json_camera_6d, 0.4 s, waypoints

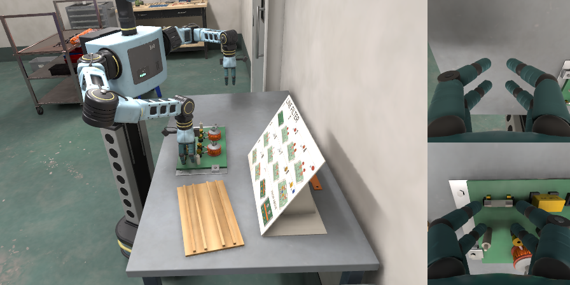R -100 54 1206, 6 85 52, 2 -52 85, 45, tips 19 -31 131, 19 31 131, -19 26 130, -19 -26 130. L 85 -320 1574, 5 84 53, -1 53 -85, 20, tips 19 18 131, 19 -18 131, -19 -18 131, -19 18 131. Base. Camera 713, -6 -85 -53
{"right": {"position": [-0.100, 0.054, 1.206], "rotation": [-0.998, 0.042, 0.045, 0.016, -0.523, 0.852], "gripper": 0.045, "thumb": [0.019, -0.031, 0.131], "index": [0.019, 0.031, 0.131], "middle": [-0.019, 0.026, 0.130], "ring": [-0.019, -0.026, 0.130]}, "left": {"position": [0.085, -0.320, 1.574], "rotation": [0.999, -0.038, -0.037, -0.011, 0.534, -0.846], "gripper": 0.020, "thumb": [0.019, 0.018, 0.131], "index": [0.019, -0.018, 0.131], "middle": [-0.019, -0.018, 0.131], "ring": [-0.019, 0.018, 0.131]}, "base": [0.000, 0.000, 0.000]}

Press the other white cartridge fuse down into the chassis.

{"right": {"position": [-0.101, 0.050, 1.204], "rotation": [-0.998, 0.042, 0.045, 0.016, -0.523, 0.852], "gripper": 0.045, "thumb": [0.019, -0.030, 0.131], "index": [0.019, 0.031, 0.131], "middle": [-0.019, 0.029, 0.131], "ring": [-0.019, -0.030, 0.131]}, "left": {"position": [0.085, -0.320, 1.574], "rotation": [0.999, -0.038, -0.037, -0.011, 0.534, -0.846], "gripper": 0.020, "thumb": [0.019, 0.018, 0.131], "index": [0.019, -0.018, 0.131], "middle": [-0.019, -0.018, 0.131], "ring": [-0.019, 0.018, 0.131]}, "base": [0.000, 0.000, 0.000]}
